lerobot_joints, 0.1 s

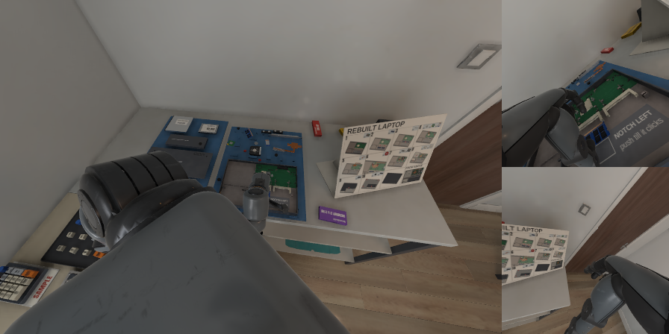R joints 59 74 -26 98 -108 88 -149, 582 -241 429, 0 0 -100, 100 0 0, 96, tips 17 -13 122, 29 106 123, 6 107 125, -18 107 121. L joints -30 31 -35 127 -41 -75 84, 358 261 42, 15 12 -98, -76 -62 -19, 31, tips 18 -14 110, 27 -79 111, 6 -44 75, -13 -40 67. Torso joints 737. Base. Head 48 55. Camera 99 54 661, 39 43 -82, 74 -68 0
{"right_j1.pos": 59.0, "right_j2.pos": 74.4, "right_j3.pos": -26.2, "right_j4.pos": 98.2, "right_j5.pos": -107.6, "right_j6.pos": 87.5, "right_j7.pos": -148.5, "right_grip.pos": 100, "right_thumb_x.pos": 16.8, "right_thumb_y.pos": -12.7, "right_thumb_z.pos": 121.9, "right_index_x.pos": 29.1, "right_index_y.pos": 106.0, "right_index_z.pos": 123.5, "right_middle_x.pos": 5.6, "right_middle_y.pos": 107.0, "right_middle_z.pos": 124.6, "right_ring_x.pos": -18.0, "right_ring_y.pos": 106.8, "right_ring_z.pos": 121.1, "left_j1.pos": -30.2, "left_j2.pos": 31.3, "left_j3.pos": -34.9, "left_j4.pos": 126.8, "left_j5.pos": -40.9, "left_j6.pos": -75.1, "left_j7.pos": 84.4, "left_grip.pos": 33, "left_thumb_x.pos": 17.5, "left_thumb_y.pos": -13.7, "left_thumb_z.pos": 110.0, "left_index_x.pos": 26.9, "left_index_y.pos": -79.2, "left_index_z.pos": 110.9, "left_middle_x.pos": 5.6, "left_middle_y.pos": -43.7, "left_middle_z.pos": 75.1, "left_ring_x.pos": -13.1, "left_ring_y.pos": -40.0, "left_ring_z.pos": 66.7, "t1.pos": 736.8, "forward.pos": 0.0, "left.pos": 0.0, "turn_left.pos": 0.0, "pan.pos": 47.5, "tilt.pos": 54.7}

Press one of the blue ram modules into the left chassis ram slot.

{"right_j1.pos": 59.0, "right_j2.pos": 74.4, "right_j3.pos": -26.2, "right_j4.pos": 98.2, "right_j5.pos": -107.6, "right_j6.pos": 87.5, "right_j7.pos": -148.6, "right_grip.pos": 100, "right_thumb_x.pos": 16.8, "right_thumb_y.pos": -12.7, "right_thumb_z.pos": 121.9, "right_index_x.pos": 29.1, "right_index_y.pos": 105.9, "right_index_z.pos": 123.5, "right_middle_x.pos": 5.6, "right_middle_y.pos": 107.0, "right_middle_z.pos": 124.6, "right_ring_x.pos": -18.0, "right_ring_y.pos": 106.8, "right_ring_z.pos": 121.1, "left_j1.pos": -30.2, "left_j2.pos": 31.1, "left_j3.pos": -34.9, "left_j4.pos": 126.8, "left_j5.pos": -40.9, "left_j6.pos": -75.3, "left_j7.pos": 84.4, "left_grip.pos": 33, "left_thumb_x.pos": 17.6, "left_thumb_y.pos": -13.5, "left_thumb_z.pos": 110.0, "left_index_x.pos": 26.8, "left_index_y.pos": -79.4, "left_index_z.pos": 111.0, "left_middle_x.pos": 5.6, "left_middle_y.pos": -43.7, "left_middle_z.pos": 75.4, "left_ring_x.pos": -13.3, "left_ring_y.pos": -40.0, "left_ring_z.pos": 66.8, "t1.pos": 736.8, "forward.pos": 0.0, "left.pos": 0.0, "turn_left.pos": 0.0, "pan.pos": 47.4, "tilt.pos": 54.7}
